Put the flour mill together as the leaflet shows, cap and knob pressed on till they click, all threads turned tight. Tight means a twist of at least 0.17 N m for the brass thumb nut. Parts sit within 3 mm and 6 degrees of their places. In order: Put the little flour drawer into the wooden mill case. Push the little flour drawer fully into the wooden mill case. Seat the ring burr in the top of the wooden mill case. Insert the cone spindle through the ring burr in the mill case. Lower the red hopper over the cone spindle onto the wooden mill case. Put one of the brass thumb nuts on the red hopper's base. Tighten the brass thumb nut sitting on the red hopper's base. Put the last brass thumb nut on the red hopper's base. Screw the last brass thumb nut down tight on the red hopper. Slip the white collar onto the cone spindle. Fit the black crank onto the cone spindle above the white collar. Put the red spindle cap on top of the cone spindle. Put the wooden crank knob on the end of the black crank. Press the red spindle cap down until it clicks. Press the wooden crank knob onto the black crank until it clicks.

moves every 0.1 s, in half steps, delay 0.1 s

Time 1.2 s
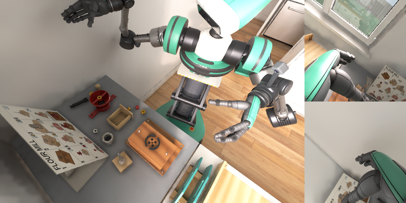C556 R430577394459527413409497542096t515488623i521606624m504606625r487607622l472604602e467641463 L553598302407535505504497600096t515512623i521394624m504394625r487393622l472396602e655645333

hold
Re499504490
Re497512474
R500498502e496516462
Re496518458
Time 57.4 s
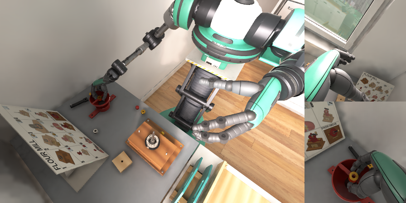C556 R434673372489592461404500527025t515526624i524566625m506565625r490540566l479539560e506636458 L528560289410535525525497597096t515512623i521394624m504394625r487393622l472396602e646594303

Rt500503500i500496500m500496500
Rt500503500i500496500m500501500
Rt500503500i500496500
Ri500499499m500497499l500500499
Rt501512497i499495498m500492498r500500497l500500498
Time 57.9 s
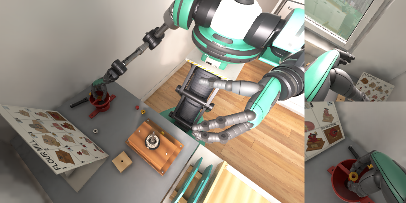C556 R434673372489592461404500527019t515529624i524562626m506564625r490540566l479539560e506636458 L528560289410535525525497597096t515512623i521394624m504394625r487393622l472396602e646594303

R500498500t501513496i499494498l501500497
R500482500t501515495i498492497m500493497r500500497e490494503
R504464498t501515495i498491497m500492497r500500497l501501497e486490505
R515442487500490502500t502516495m500491496r500500497
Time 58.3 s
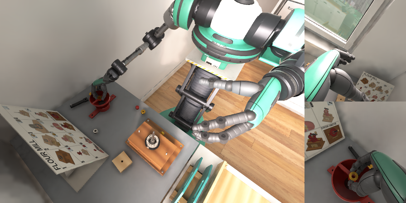C556 R434673372490592461404501528016t515531624i524562625m506562625r490540563l479539557e505636458 L528560289410535525525497597096t515512623i521394624m504394625r487393622l472396602e646594303

R531430474500480502500t502519494i499490497m500490496r500500497l500500498
R546426461500472500500t503521492i499489496m499489495r500500497l500500498
R555428453500466500500t503522492l500500498
R559430447500462500500t503523492i498488496m499487495r500501497l500501498
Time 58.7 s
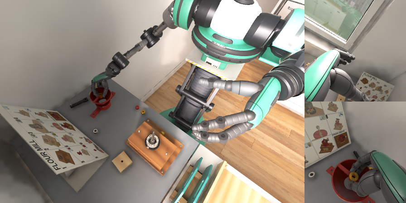C556 R440660367494592460401500515016t515531624i524561625m506562625r490540560l479539554e502634459 L527560289410535525525497597096t515512623i521394624m504394625r487393622l472396602e646594303

R561432446500460500500l500501498
R561432446500460500500
R559432449500462500500r499501499l500501499e471482476
R559432447500462500500e470482468
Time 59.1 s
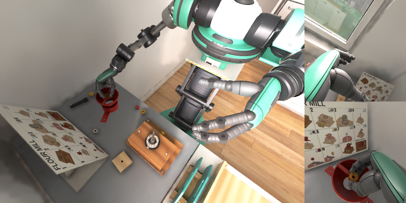C556 R453646355505592461401500487015t515531624i524561625m505561625r491541557l479541552e497631455 L527560289410535525525497597096t515512623i521394624m504394625r487393622l472396602e646594303

R561430446498460500500e472484460
R561432446498460498500t504524491r500502499
R559434447500462498500
R559434447500462500500
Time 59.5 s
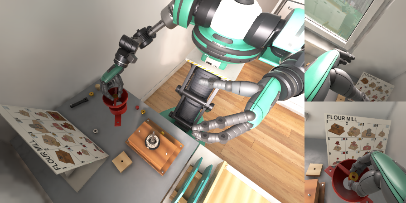C556 R466632344516592464409500459015t515531624i524561625m505561625r490542556l478541551e491628447 L527560289410535525525497597096t515512623i521394624m504394625r487393622l472396602e646594303

R561436446498462500500
R563442444498462500500
R563446444500462500500
R563454444500462500500
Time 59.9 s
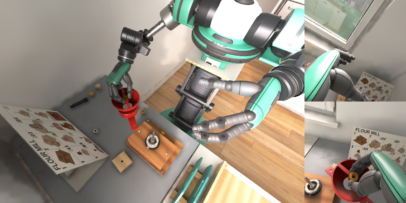C556 R480619332526592470424500435015t515531624i524561625m505561625r490543556l478541551e487624433 L527560289410535525525497597096t515512623i521394624m504394625r487393622l472396602e646594303

R563464442498462500500
R567482438498462498500
R569498438500462498500
R567518440500464500500
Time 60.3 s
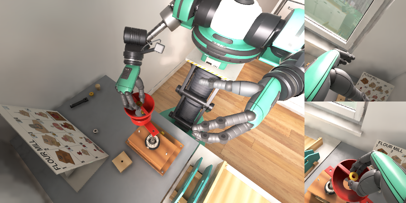C556 R494612320533592478445500416015t515531624i524561625m505561625r490543556l478541551e488621418 L527560289410535525525497597096t515512623i521394624m504394625r487393622l472396602e646594303

R559536447498470500500
R538552466498482500500
R517560485498492500500
R504562498
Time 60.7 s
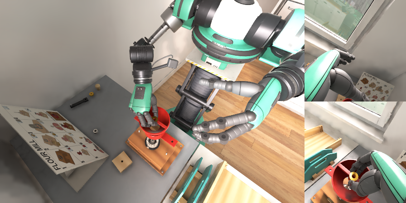C556 R507619309537592487465501406015t515531624i524561625m505561625r490543556l478541551e492622410 L528560289410535525525496597096t515512623i521394624m504394625r487393622l472396602e646594303

R498560502
R498552502
R500540500
R502520500
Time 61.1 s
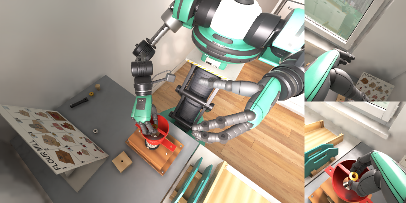C556 R507633309537592487466500406015t515531624i524561625m505561625r490543556l478541551e495626415 L527560289410535525525497597096t515512623i521394624m504394625r487393622l472396602e646594303

hold
R500496502
hold
hold
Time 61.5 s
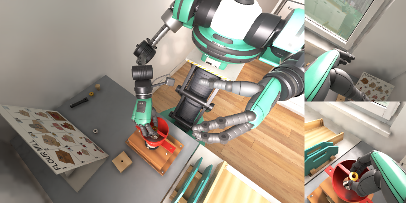C556 R507636309537592486466500406015t515531624i524561625m505561625r490543556l478541551e495628416 L528560289410535525525497597096t515512623i521394624m504394625r487393622l472396602e646594303

hold
R500494500500502504500
R500494500500504508500
R502494500500506508500
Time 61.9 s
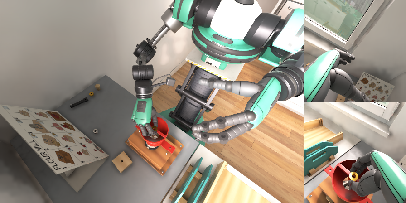C556 R507635309535593486465499406015t515531624i524561625m505561625r490543556l478541551e495627416 L527560289410535525525497597096t515512623i521394624m504394625r487393622l472396602e646594303

R502494500500506508500
hold
hold
hold
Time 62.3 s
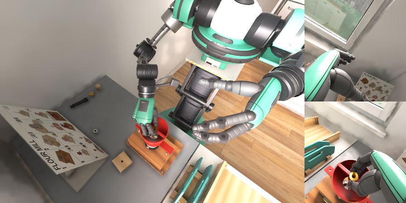C556 R507635308531594485462498408015t515531624i524561625m505561625r490543556l478541551e495627415 L528560289410535525525497597096t515512623i521394624m504394625r487393622l472396602e646594303

R496498500500500504500
R494500498500500506500t503523492i497487496m500487494
R496502500
R498504500500500502500
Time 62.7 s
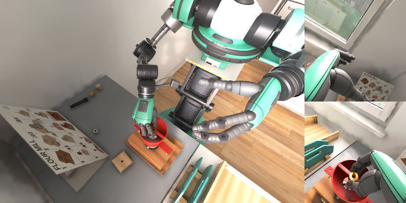C556 R506636308528595486462497408015t515531624i524561625m505561625r490543556l478541551e495627415 L528560289410535525525497597096t515512623i521394624m504394625r487393622l472396602e646594303

R500512502
R500520502
R502526502
R504528502
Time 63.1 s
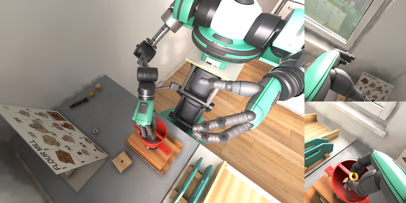C556 R506639308528595486462497408015t515530624i523561625m505561625r490543556l478541551e495628416 L528560289410535525525497597096t515512623i521394624m504394625r487393622l472396602e646594303

R506526502
R504520502
R502510502
hold
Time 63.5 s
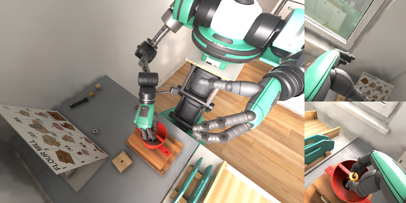C556 R507645308528595486462497408015t515530624i523561625m505561625r490543556l478541551e497630418 L528560289410535525525497597096t515512623i521394624m504394625r487393622l472396602e646594303

hold
hold
hold
R500498500498498498500
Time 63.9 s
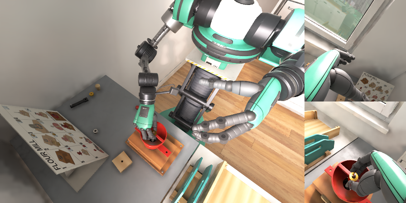C556 R507645308528595486462497408015t515530624i523561625m505561625r490543556l478541551e497630418 L527560289410535525525497597096t515512623i521394624m504394625r487393622l472396602e646594303

R500500500498496496500
R500502500498496498500
R500504500
R500512502
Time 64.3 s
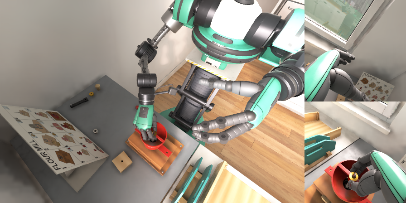C556 R507646308529594485464496407015t515530624i523561625m505561625r490543556l478541551e497630418 L527560289410535525525497597096t515512623i521394624m504394625r487393622l472396602e646594303

R500518502
R500522502
R500520500
R500512500
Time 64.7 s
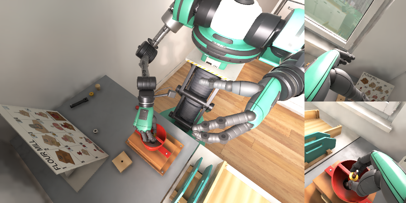C556 R507651308529594485464497407015t515530624i523561625m505560625r490543556l478541551e498631420 L528560289410535525525497597096t515512623i521394624m504394625r487393622l472396602e646594303

hold
R502498502
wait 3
R500500500t501512497i499494498m500494497
Rt499500500i500499500m500499500
Rt500499500i500501500m500501500
Rt500499500i500502500m500502500
Rt500499500i500502500m500502500
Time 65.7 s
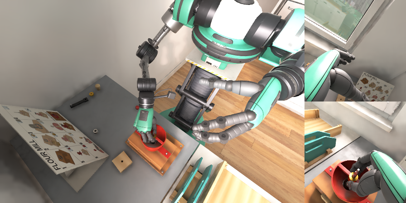C556 R507652308529594485464496407019t515528624i524562626m505562626r490543556l478541551e498632420 L528560289410535525525497597096t515512623i521394624m504394625r487393622l472396602e646594303

Rt500498500i500503500m500503500
Rt500492500i500508500m500508500r500498504l500499502
Rt500494500m501508500r500499503l501498505
Rt500497500r500498507l500499504
hold
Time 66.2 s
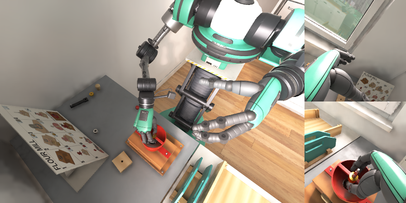C556 R507652308529594485464496407032t515522624i523569626m505570626r490542559l478540554e498632420 L528560289410535525525497597096t515512623i521394624m504394625r487393622l472396602e646594303

Rr500500504l500500502
Rr500500502
R496494502r500500502l500500502
R490484507
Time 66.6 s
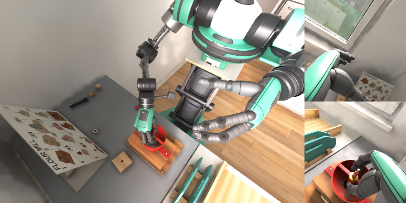C556 R507652308529594485464496407034t515522624i524571626m506572626r490541564l478540557e498632420 L528560289410535525525497597096t515512623i521394624m504394625r487393622l472396602e646594303

R483470513l501500502
R477458517l501500501
R475448519
R479442521l500499501
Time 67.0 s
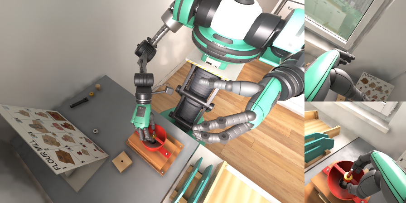C556 R504646311529594485464496407034t515522624i524571626m506572626r490541566l479540559e496630421 L528560289410535525525497597096t515512623i521394624m504394625r487393622l472396602e646594303

R483448521
R489460515
R494476508
R498490504
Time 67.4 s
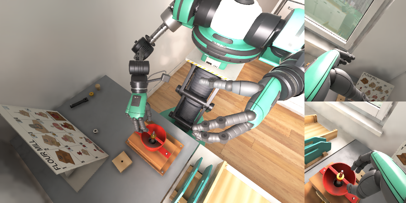C556 R500636314529594485464496407034t515522624i523571626m506572626r490541566l478539560e492627422 L528560289410535525525497597096t515512623i521394624m504394625r487393622l472396602e646594303

hold
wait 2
Rt500499500i500502500m500499499
Rt500492501i499510501m499491494
Rt500480501i496523501m499476477
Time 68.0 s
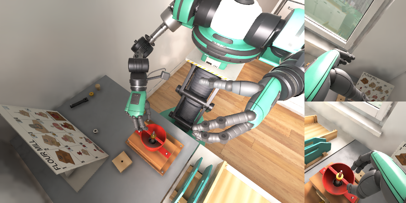C556 R500634315529594485464496407034t515522624i524571626m506571625r490541566l478539560e492626422 L528560289410535525525497597096t515512623i521394624m504394625r487393622l472396602e646594303

Rt500472500i495529499m500476463
R500498500t500474498i494523497m501485463
Ri495511497m501495477
Rm501498490
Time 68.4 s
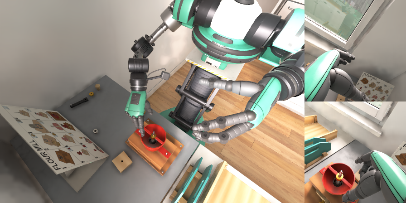C556 R500634315529594485464496407064t515494625i518602625m506545588r490541566l478539560e492626422 L528560289410535525525497597096t515512623i521394624m504394625r487393622l472396602e646594303

Rm500499494
hold
hold
hold
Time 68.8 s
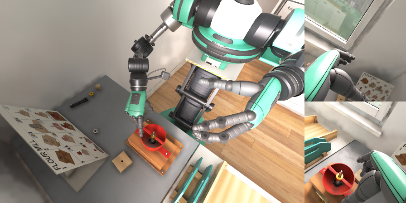C556 R500634315529594485464496407071t515488623i515605624m506543575r490541566l478539560e492626422 L528560289410535525525497597096t515512623i521394624m504394625r487393622l472396602e646594303

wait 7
R489506511500504500500t500504501i500499500
R473512524500510500500t500513502i500494502
R454522541500516500500t500517501i500489501
R441528553500522498500t500514501i500490500
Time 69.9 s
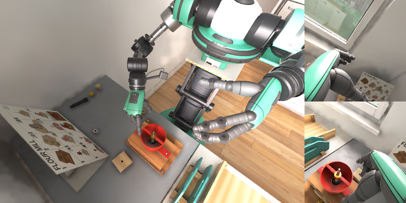C556 R497636317529594484461496408064t515493624i515601625m506543575r490541566l478539560e491627425 L528560289410535525525497597096t515512623i521394624m504394625r487393622l472396602e646594303

R431532560502526498500t500511500i500491499
R429534562502526500500t500512500i500491499
R427534564502526500500t500512500i500489500
R427534564500528500500t500504500i500488500
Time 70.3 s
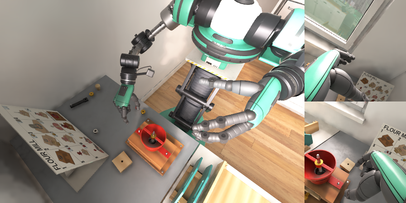C556 R483642329526594480445497416040t515510625i515587625m506543575r490541566l478539560e491628439 L528560289410535525525497597096t515512623i521394624m504394625r487393622l472396602e646594303

R427536564502528500500t500502500i500495500e502490566
R427536564502528500500t500502500i500496500
R425534564502528500500
R427536564500526498500i500496500m500501499
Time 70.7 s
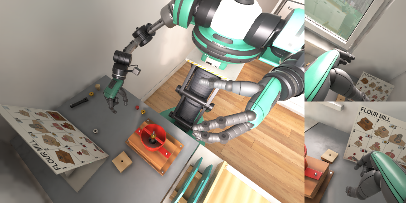C556 R467650342522594475429498429029t515516625i515577625m506543575r490541566l478539560e491626453 L528560289410535525525497597096t515512623i521394624m504394625r487393622l472396602e646594303

R427536562500526500500t501511498i501487498m500500497r500500498l501501498
R427536562502528500500t500501500i499500500m500500499r500500501l501500500
R427534564502528500500t500498500i499504500m500500501
R427534564502528500500l500500501
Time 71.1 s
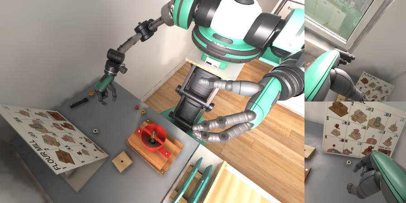C556 R451658356517594472417499445017t515523624i516569625m506543573r490541565l479539559e493625462 L528560289410535525525497597096t515512623i521394624m504394625r487393622l472396602e646594303

R427534564502528500500
R427536562502528500500
R427536562500528500500
R427536564500528500500
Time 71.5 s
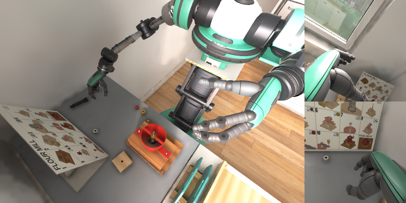C556 R435665369512594469407500463026t515519624i515576625m506543574r490541566l479539560e496625467 L528560289410535525525497597096t515512623i521394624m504394625r487393622l472396602e646594303

R427534562502526500500
R429536562502526500500e496498496
R439540554500524500500
R454544545500518500500
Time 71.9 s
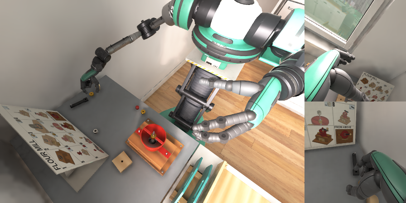C556 R419673383507595468402501482026t515519624i515576625m506543574r490541566l479539560e496625467 L528560289410535525525497597096t515512623i521394624m504394625r487393622l472396602e646594303

R475542527502510500500
R491536515
R500522504
hold
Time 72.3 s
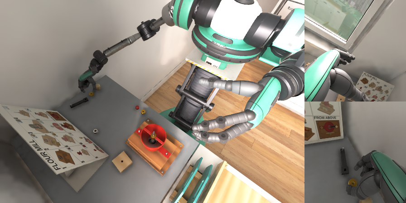C556 R412682390504595468400501491026t515519624i515576625m506543574r490541566l479539560e497626465 L528560289410535525525497597096t515512623i521394624m504394625r487393622l472396602e646594303

hold
R500498500
R500500502
R500508504500500502500
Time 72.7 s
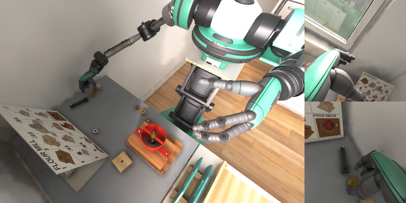C556 R412683390504595468400501491026t515519624i515576625m506543574r490541566l479539560e497627465 L528560289410535525525497597096t515512623i521394624m504394625r487393622l472396602e646594303

R502518508
R502524508
R500526508
R500526506
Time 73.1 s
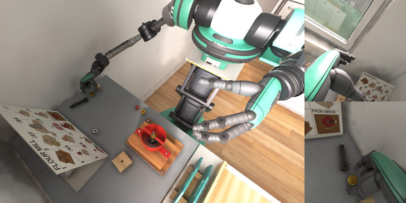C556 R412687391503595468400500490026t515519624i515576625m506543574r490541566l479539560e498628465 L528560289410535525525497597096t515512623i521394624m504394625r487393622l472396602e646594303

R500520504
R500512502
hold
hold
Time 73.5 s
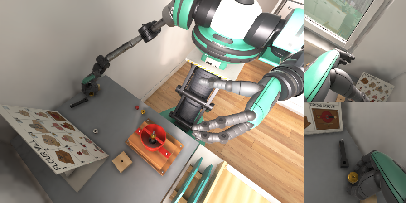C556 R412691392503595468400500490026t515519624i515576625m506543574r490541566l479539560e499629464 L528560289410535525525497597096t515512623i521394624m504394625r487393622l472396602e646594303

hold
Rt500505500i500496500
hold
Rt500505500i500496500
Rt500504500i500496500
Rt500504500i500496500
Ri500496500
